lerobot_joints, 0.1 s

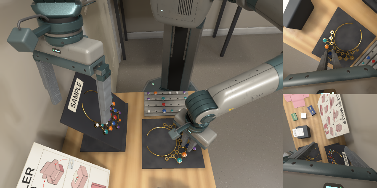R joints 102 0 -67 42 71 -103 38, 809 -30 352, 25 0 -97, 0 -100 0, 128. L joints 100 34 -117 90 98 -68 27, 661 230 33, 0 0 -100, -43 -90 0, 16. Torso joints 707. Base. Camera 961 211 697, -55 -28 -79, -40 91 -5
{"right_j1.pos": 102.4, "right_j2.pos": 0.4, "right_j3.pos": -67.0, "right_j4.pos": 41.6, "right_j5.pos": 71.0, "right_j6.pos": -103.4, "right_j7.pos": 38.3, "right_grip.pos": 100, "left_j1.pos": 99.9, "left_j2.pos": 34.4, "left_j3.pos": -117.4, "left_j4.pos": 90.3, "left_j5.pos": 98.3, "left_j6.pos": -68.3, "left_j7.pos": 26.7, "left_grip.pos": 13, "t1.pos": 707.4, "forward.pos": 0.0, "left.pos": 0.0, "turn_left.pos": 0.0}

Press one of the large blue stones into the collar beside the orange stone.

{"right_j1.pos": 102.5, "right_j2.pos": 0.4, "right_j3.pos": -67.0, "right_j4.pos": 41.5, "right_j5.pos": 71.0, "right_j6.pos": -103.4, "right_j7.pos": 38.3, "right_grip.pos": 100, "left_j1.pos": 99.5, "left_j2.pos": 34.2, "left_j3.pos": -117.5, "left_j4.pos": 90.1, "left_j5.pos": 98.0, "left_j6.pos": -68.0, "left_j7.pos": 26.8, "left_grip.pos": 0, "t1.pos": 707.3, "forward.pos": -0.1, "left.pos": -0.2, "turn_left.pos": 0.0}
